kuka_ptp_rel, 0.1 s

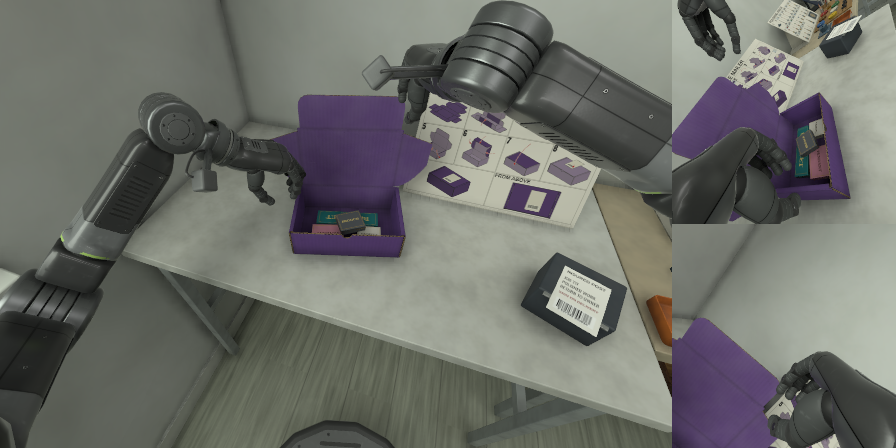R joints 93 34 -69 108 39 -81 60, 584 -90 314, 44 3 -90, 89 12 44, 27, tips 15 26 124, 21 68 125, 4 68 125, -12 70 121, -27 72 110. L joints 56 35 -32 102 73 -82 -22, 519 132 162, 15 -7 -99, -41 90 -12, 30, tips 15 -23 124, 21 -67 125, 4 -69 125, -12 -71 122, -28 -73 109. Torso joints 256. Base. Head 3 44. Camera 111 5 543, 67 4 -75, 5 -100 0

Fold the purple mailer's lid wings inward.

R: PTP_REL {A1 0.36, A2 -3.21, A3 -0.57, A4 -4.31, A5 -1.40, A6 1.35, A7 -0.99}
R: GRIP(28.7)
L: PTP_REL {A1 1.01, A2 -0.66, A3 -0.67, A4 -2.15, A5 1.88, A6 -1.12, A7 -4.56}
L: GRIP(25.3)
